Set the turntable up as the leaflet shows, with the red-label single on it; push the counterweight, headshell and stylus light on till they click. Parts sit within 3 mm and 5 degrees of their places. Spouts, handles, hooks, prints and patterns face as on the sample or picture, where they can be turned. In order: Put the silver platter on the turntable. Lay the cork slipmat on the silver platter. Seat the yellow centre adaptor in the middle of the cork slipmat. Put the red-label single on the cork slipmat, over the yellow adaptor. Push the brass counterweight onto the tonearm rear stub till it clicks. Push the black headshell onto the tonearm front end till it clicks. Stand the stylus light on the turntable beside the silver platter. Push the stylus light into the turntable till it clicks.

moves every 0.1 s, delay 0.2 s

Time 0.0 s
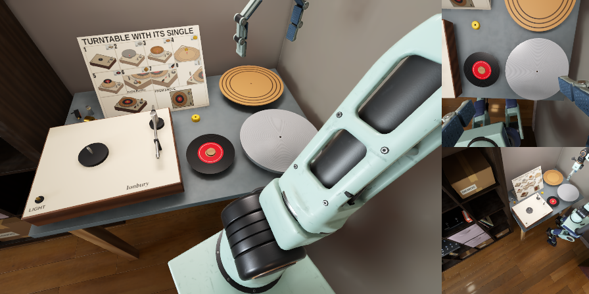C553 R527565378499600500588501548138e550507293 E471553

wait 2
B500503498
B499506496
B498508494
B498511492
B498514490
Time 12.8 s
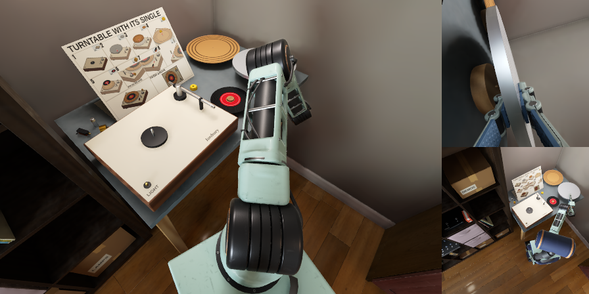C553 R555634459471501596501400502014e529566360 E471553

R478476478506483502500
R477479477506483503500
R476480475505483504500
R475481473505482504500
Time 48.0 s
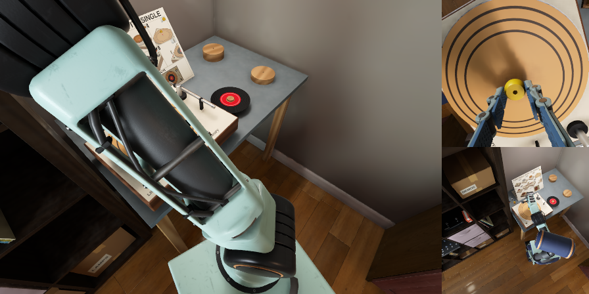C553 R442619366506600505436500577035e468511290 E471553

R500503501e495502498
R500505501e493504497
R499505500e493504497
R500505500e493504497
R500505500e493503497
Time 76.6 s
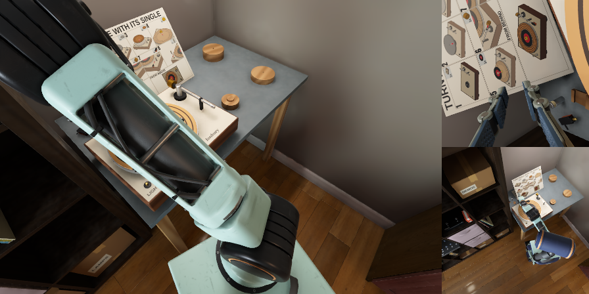C553 R392624401454549574520587455030e455524300 E471553

R477515490478513510500
R478515490477512510500
R478515489477511509500
R481514491477510508500
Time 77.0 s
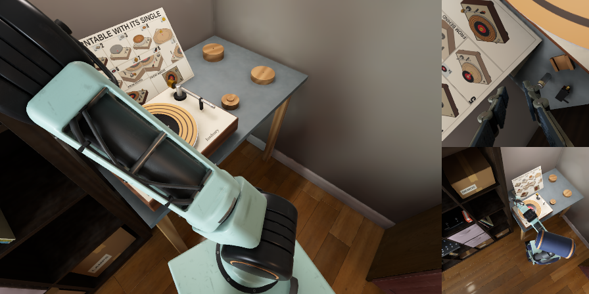C553 R382631396459566563494567426030e451528299 E471553

R480514490477509508500e494513513
R482514491478508507500e497513519
R483514492479507507500
R483514492479506507500
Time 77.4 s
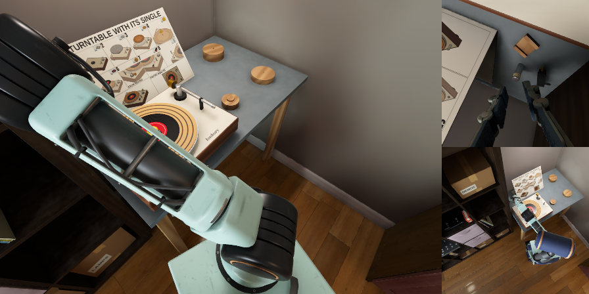C553 R373637392459580544476537410030e447534303 E471553

R487512493482505505500
R489510494485503504500
R492507496489502504500
R496506498492502503500
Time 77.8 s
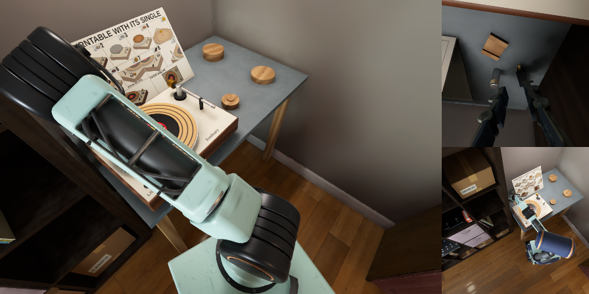C553 R367642389455586524467509406030e446541311 E471553

R498504499495501502500
R498503499
hold
R500499500500500500500
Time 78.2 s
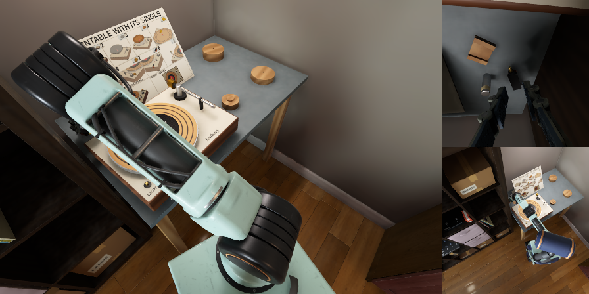C553 R365644388452586518465500406030e447543315 E471553

R500499500
hold
R500501500
R500506500
R500512501
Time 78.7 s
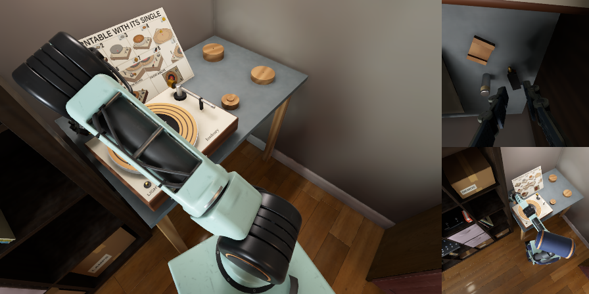C553 R365644388452586518465500406030e447543315 E471553

R500517501
R500516500
R500512500
R500506500
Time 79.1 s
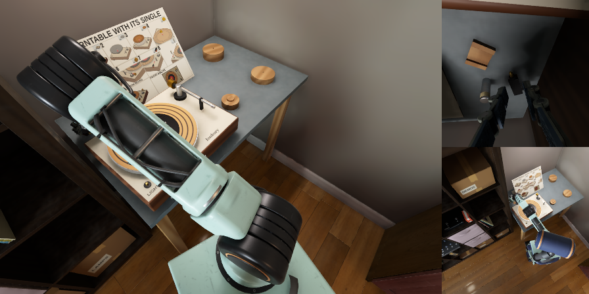C553 R365649388452586518465500406030e446546317 E471553

R500503500
hold
hold
R500500500500501500478
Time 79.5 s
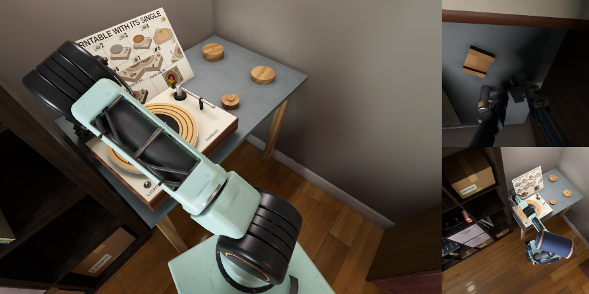C553 R365652388452586518465500406030e446547317 E471553

hold
hold
hold
hold
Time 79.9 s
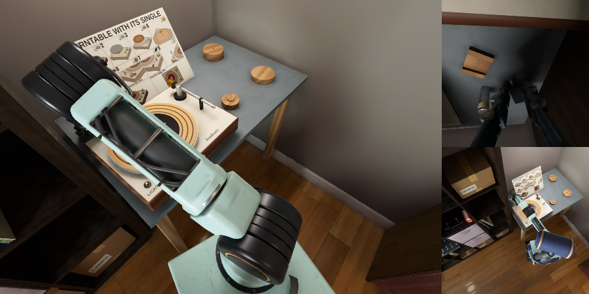C553 R365652388452586518464500407018e446547317 E471553

hold
hold
hold
R501493500500499500500
R502485500500496500500
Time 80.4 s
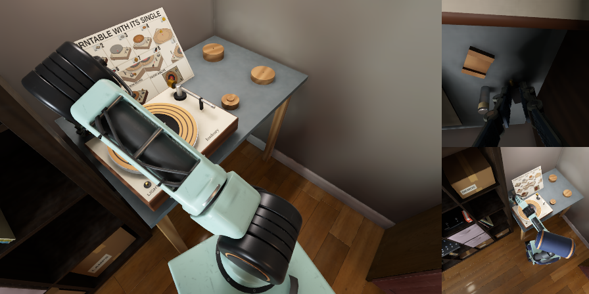C553 R365652388452586518464500407017e446547317 E471553

R508473500500489500500
R516465500499481500500
R529462500499474500500
R538464499499471500500
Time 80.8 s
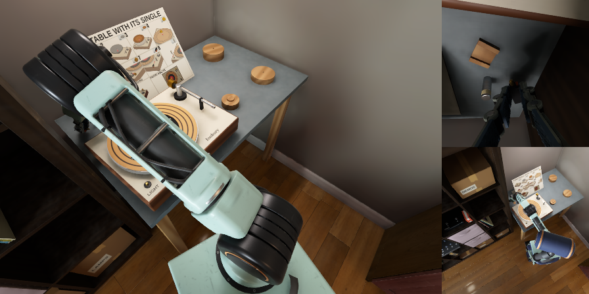C553 R369641388450586511479500402017e451541319 E471553

R544469498499470500500
R547474498499471500500
R549478499499471500500
R550479500500470499500
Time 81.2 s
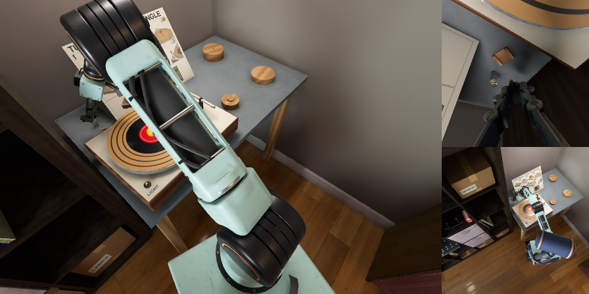C553 R387627388450586489522501402017e465533327 E471553

R552481499500470499500
R553483499499470499500
R554484499499470500500
R554486499499470500500
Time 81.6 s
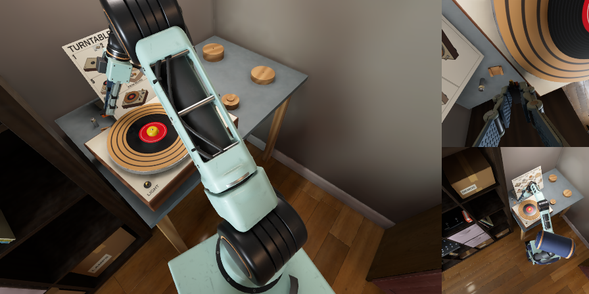C553 R409619387460587470561502421017e475532334 E471553

R553488499499470499500
R554490499499470499500
R554491499499471499500e507504507
R555492500500470499500
